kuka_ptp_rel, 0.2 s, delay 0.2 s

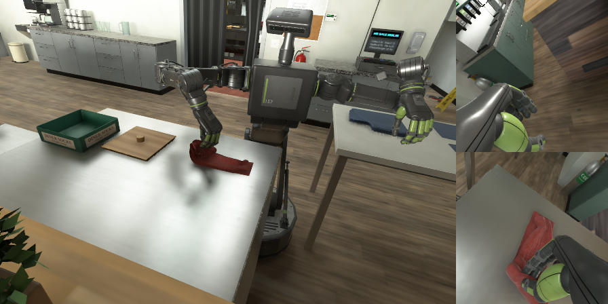R joints 98 64 -87 103 108 -80 -31, 433 -269 61, -9 -23 -97, 32 91 -25, 5, tips 15 34 125, 21 54 126, 4 55 126, -12 49 122, -28 50 109. L joints 69 77 -33 119 76 -98 43, 413 374 163, 0 1 -100, -99 -16 0, 36, tips 15 -21 125, 21 -73 125, 4 -72 125, -12 -73 121, -28 -75 109. Torso joints 317. Base. Camera 1179 -125 491, -85 -7 -52, -13 99 7

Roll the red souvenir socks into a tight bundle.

R: PTP_REL {A1 0.75, A2 -11.74, A3 -3.43, A4 -6.38, A5 -2.53, A6 -6.85, A7 4.67}
R: GRIP(0.0)
R: SET_thumb({thumb_x -0.1, thumb_y -1.9, thumb_z 0.4})
R: SET_index({index_x 0.3, index_y 1.0, index_z 0.0})
L: PTP_REL {A1 0.02, A2 -0.05, A3 -0.01, A4 0.03, A5 -0.03, A6 -0.05, A7 0.04}
L: GRIP(36.2)
